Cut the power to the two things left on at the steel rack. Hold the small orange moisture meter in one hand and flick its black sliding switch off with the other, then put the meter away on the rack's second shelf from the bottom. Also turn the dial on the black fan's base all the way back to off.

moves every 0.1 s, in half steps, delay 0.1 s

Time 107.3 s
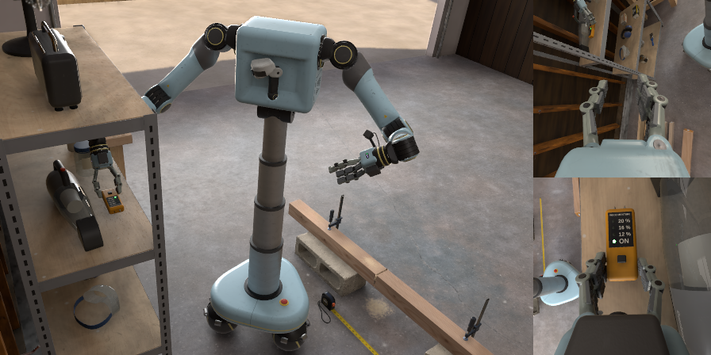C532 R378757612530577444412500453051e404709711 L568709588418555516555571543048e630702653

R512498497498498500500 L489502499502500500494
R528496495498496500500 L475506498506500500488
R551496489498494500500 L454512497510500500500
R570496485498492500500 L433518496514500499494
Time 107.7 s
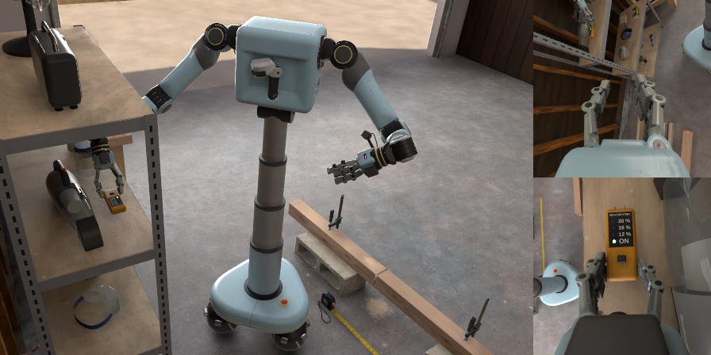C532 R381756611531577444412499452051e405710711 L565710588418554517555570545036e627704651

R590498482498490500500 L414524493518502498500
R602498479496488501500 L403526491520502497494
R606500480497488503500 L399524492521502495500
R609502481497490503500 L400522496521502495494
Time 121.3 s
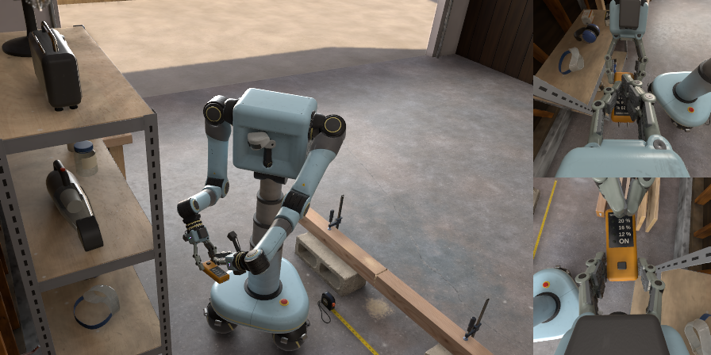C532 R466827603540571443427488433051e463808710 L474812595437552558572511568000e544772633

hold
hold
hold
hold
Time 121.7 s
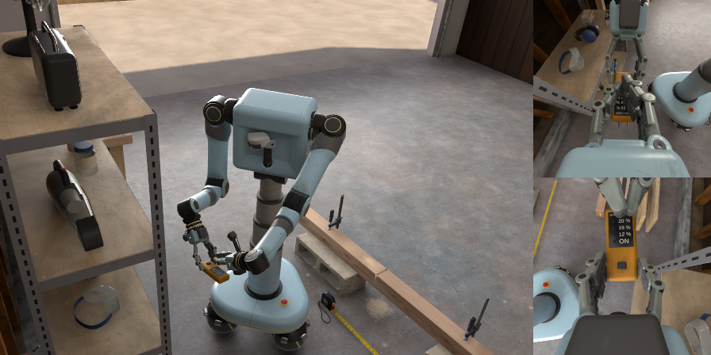C532 R466827603540571443427488433051e463808710 L474812595437552558572511568000e544772633

hold
hold
hold
hold
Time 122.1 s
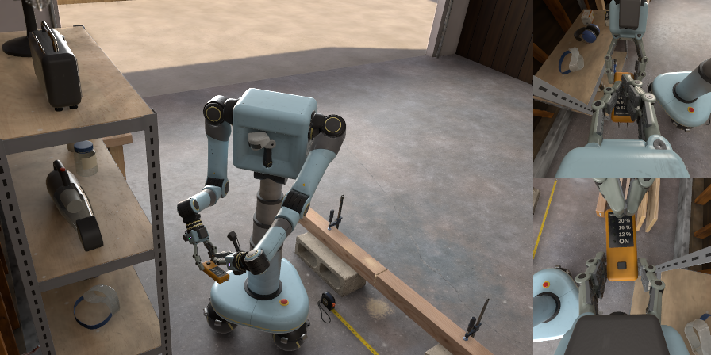C532 R466827603540571443427488433051e463808710 L474812595437552558572511568000e544772633

hold
hold
hold
hold
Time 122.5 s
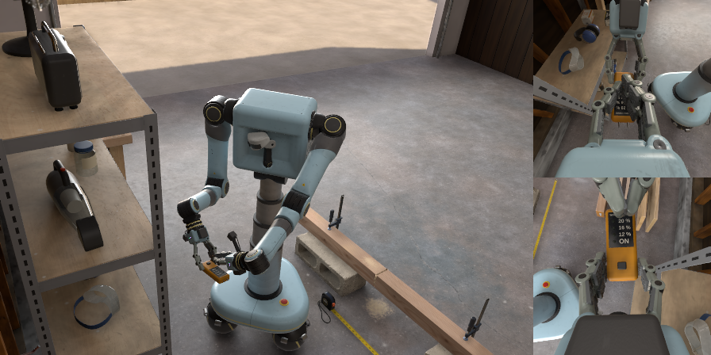C532 R466827603540571443427488433051e463808710 L474812595437552558572511568000e544772633

hold
hold
R493502504500504500500
R483504506500508500500
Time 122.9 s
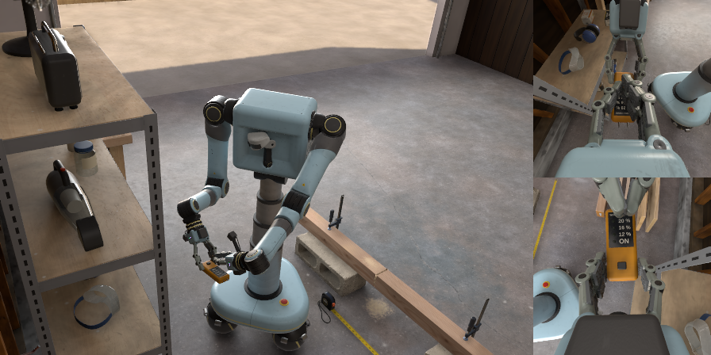C532 R466827603540571443427488433051e463808710 L474812595437552558572511568000e544772633

R467510508500516500500
R451514512502526501500
R438518515504534501500
R432518517504536501500
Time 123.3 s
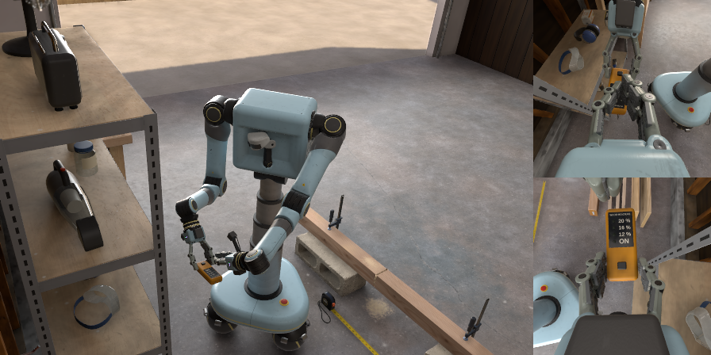C532 R459829605533572439419488442051e460808715 L474812595437552558572511568000e544772633

R428518518502538500500
R428518518502538500500
R428516518500538500500
R427514520500540500500
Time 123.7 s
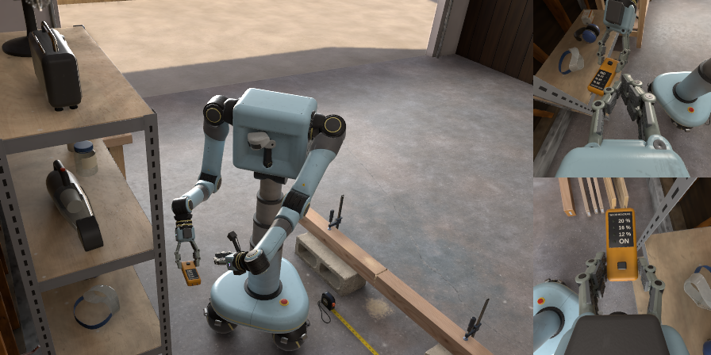C532 R444834609516574434406490466051e453809722 L474812595437552558572511568000e544772633

R427514520500540500500
R425516521500540498500
R423516521500538498500
R423518523498538499500
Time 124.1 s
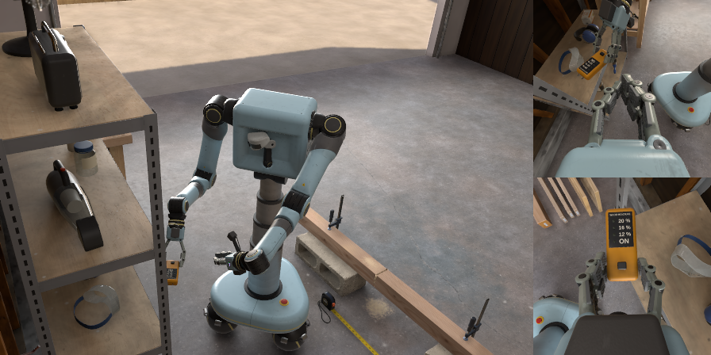C532 R428837613497574433401491495051e447808728 L474812595437552558572511568000e544772633

R423518523498540499500
R422518526498540499500
R422518527498540499500
R425518529498538500500
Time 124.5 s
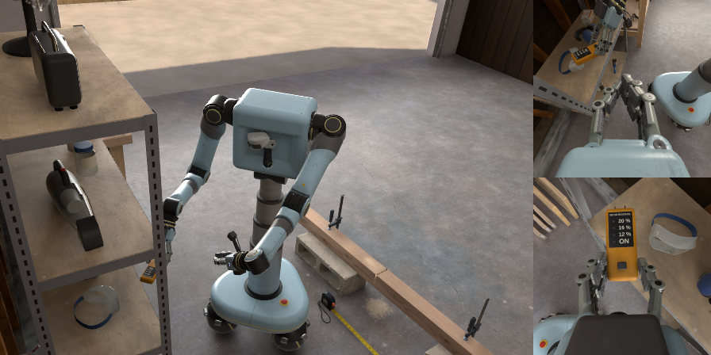C532 R411841618479573435403493524051e439806733 L474812595437552558572511568000e544772633

R427516530496538501500
R430516532496540501500
R430518532496540499500
R432520531494540500500
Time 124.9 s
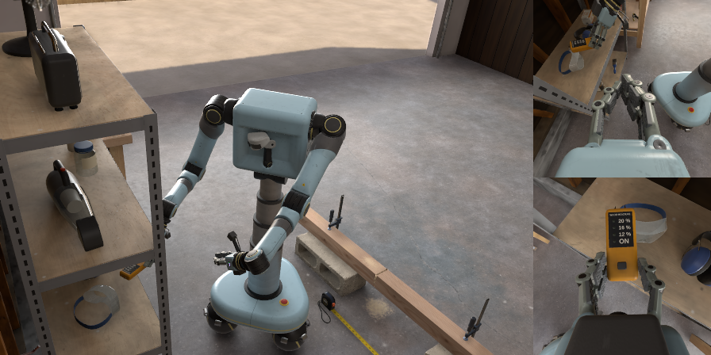C532 R395845624462572442414495550051e434804735 L474812595437552558572511568000e544772633

R433530531496538499500
R437542528498538499500
R440560523499536496500
R447576517502534493500
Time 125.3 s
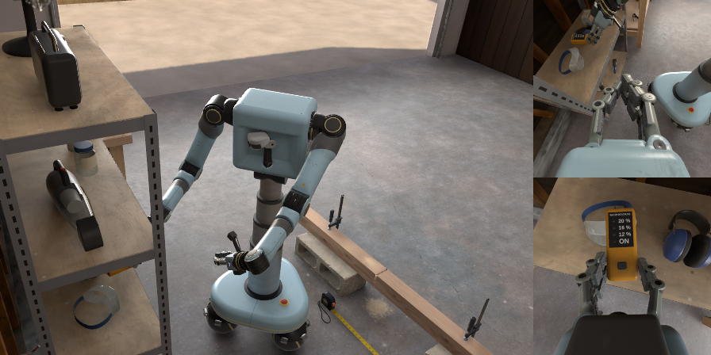C532 R381852630448571453431498573051e431803734 L474812595437552558572511568000e544772633

R458584513504528491500
R470582505504520491500
R480570501504512493500
R487554497503508495500
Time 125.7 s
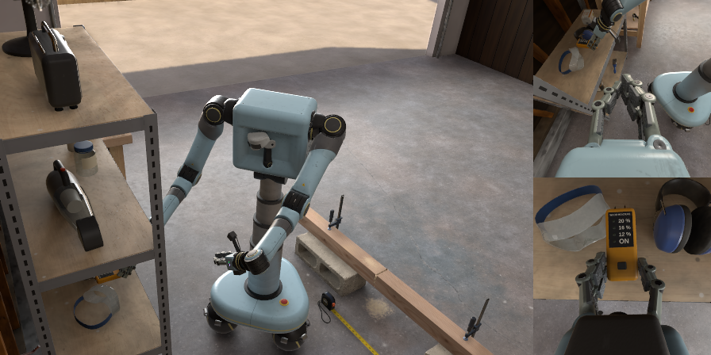C532 R371869633443575465448500585051e431803724 L474812595437552558572511568000e544772633

R493534498
R498518499
R500506498
hold
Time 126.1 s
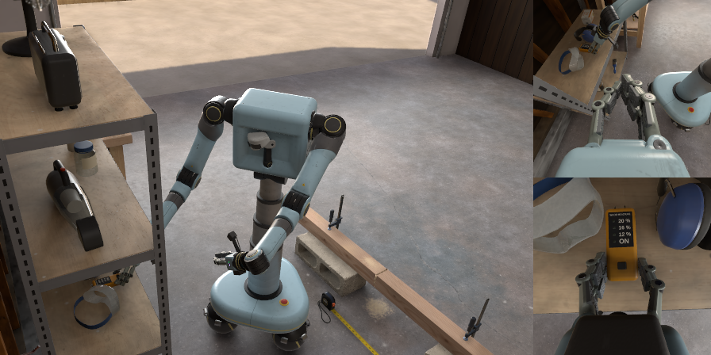C532 R368878632444576468451500587051e432803717 L474812595437552558572511568000e543772633

hold
hold
hold
hold
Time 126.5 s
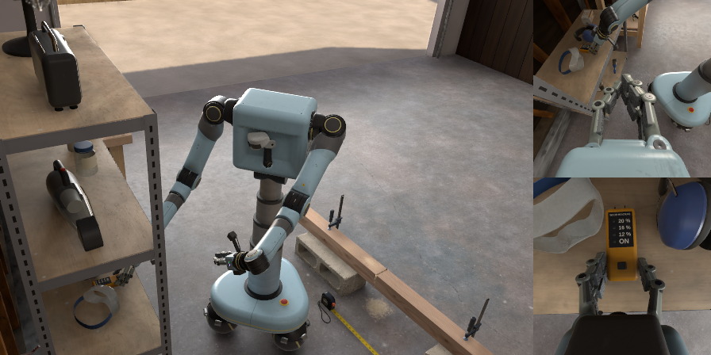C532 R368878632444577468451500587051e432803717 L474812595437552558572511568000e544772633

hold
hold
hold
hold
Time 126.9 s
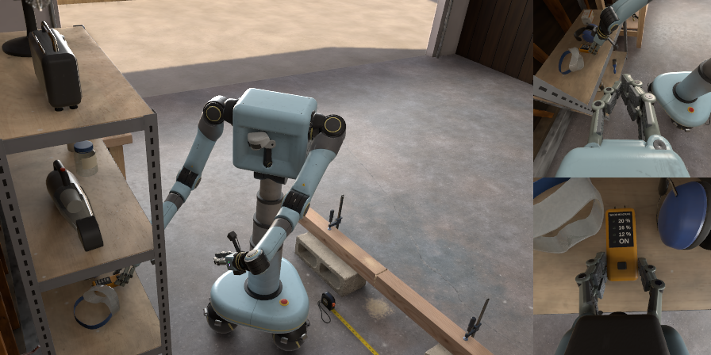C532 R368878632444577468451500587051e432803717 L474812595437552558572511568000e544772633

hold
hold
R500500500
R500502500
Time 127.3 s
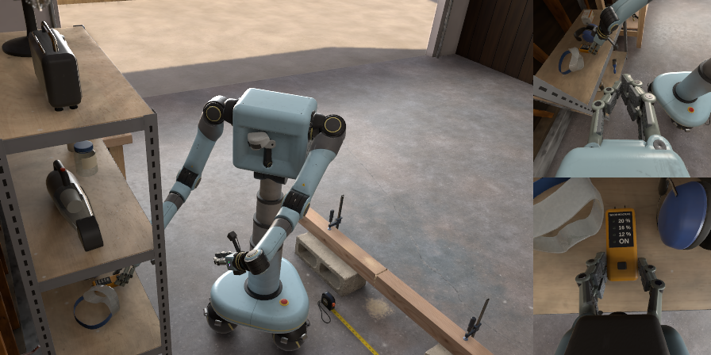C532 R368878632444577468451500587051e432803717 L474812595437552558572511568000e544772633

R500506502
R500508502
R500508500
R502506500
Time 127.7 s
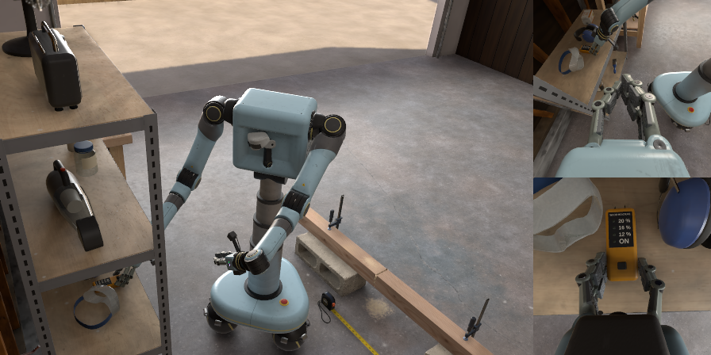C532 R368880632444577468451500587051e432803716 L474812595437552558572511568000e544772633

R502508500
R500508500
R500498502
hold
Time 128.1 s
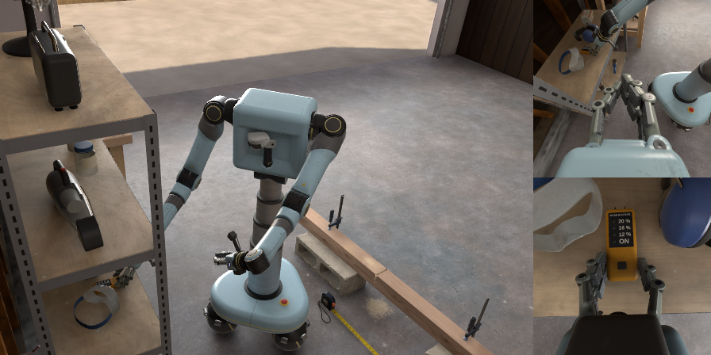C532 R368881632444576468450500587051e432803715 L474812595437552558572511568000e544772633

hold
hold
hold
hold
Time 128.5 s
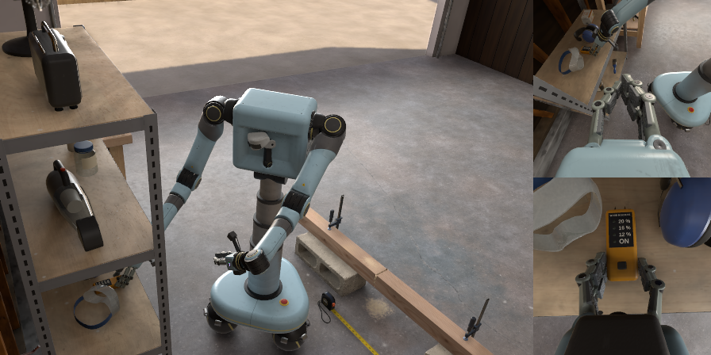C532 R368881632444577468451500587051e432803715 L474812595437552558572511568000e544772633

hold
hold
hold
hold
